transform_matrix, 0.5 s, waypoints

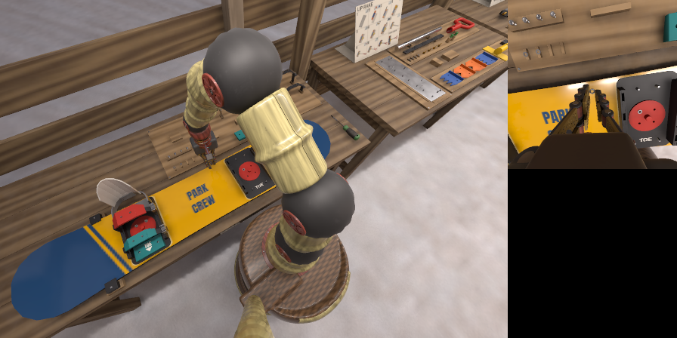R 512 35 83, 2 0 -100, -20 -98 -1, 11. Base. Camera 30 153 867, 38 -28 -88, -59 -81 0
matrix: 0.981 -0.195 0.016 0.512 -0.195 -0.981 0.003 0.035 0.015 -0.006 -1.000 0.083; gripper: 0.011
base: 0.000 0.000 0.000

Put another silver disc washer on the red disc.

matrix: 0.956 -0.294 0.008 0.415 -0.294 -0.956 -0.001 -0.037 0.008 -0.002 -1.000 0.090; gripper: 0.000
